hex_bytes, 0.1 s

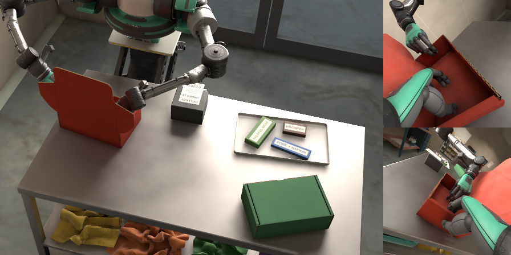R -370 1423 1432, 20 98 -9, 90 -21 -38, 4, tips 15 41 124, 24 60 125, 6 61 125, -10 42 58, -22 41 53. L -211 1457 1351, 0 100 -1, 92 0 -38, 52, tips 15 -13 124, 24 -81 126, 6 -80 125, -10 -41 66, -21 -39 60. Base. Camera 1474, 4 73 68, 100 -5 0

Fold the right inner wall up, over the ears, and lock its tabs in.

80982A8067FF80A7D0FFF80080080080080080080080080080080080080080080082C8257FE80C8047CF744800800800800800800800800800800800800800800800800800800
